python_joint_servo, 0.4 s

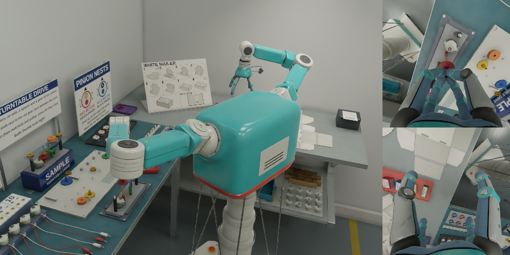R joints 72 97 -43 123 115 -101 -41, 341 -375 243, 1 1 -100, 0 100 1, 126, tips 0 -73 123, 72 0 123, 0 72 123, -72 0 123. L joints 117 123 -119 140 -85 81 134, 258 434 117, 0 -1 -100, -14 99 -1, 3, tips 0 8 122, 8 0 122, 0 -8 122, -8 0 122. Torso joints 363. Base. Camera -705 1066 925, 62 -64 -46, -70 -71 5
right.servo_j([1.259, 1.699, -0.743, 2.142, 2.000, -1.759, -0.723])
right.gripper.move(0.126)
right.move_thumb(0.000, -0.073, 0.123)
right.move_index(0.072, 0.000, 0.123)
right.move_middle(0.000, 0.072, 0.123)
right.move_ring(-0.072, 0.000, 0.123)
left.servo_j([2.049, 2.145, -2.079, 2.446, -1.476, 1.405, 2.336])
left.gripper.move(0.003)
left.move_thumb(0.000, 0.008, 0.122)
left.move_index(0.008, 0.000, 0.122)
left.move_middle(0.000, -0.008, 0.122)
left.move_ring(-0.008, 0.000, 0.122)
torso.move(0.363)
base.move(0.000, 0.000, 0.000)

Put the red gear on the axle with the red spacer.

left.servo_j([2.005, 2.182, -2.109, 2.460, -1.529, 1.357, 2.307])
left.gripper.move(0.000)
left.move_thumb(0.000, -0.007, 0.112)
left.move_index(-0.015, 0.000, 0.107)
left.move_middle(0.000, 0.014, 0.107)
left.move_ring(0.013, 0.000, 0.107)
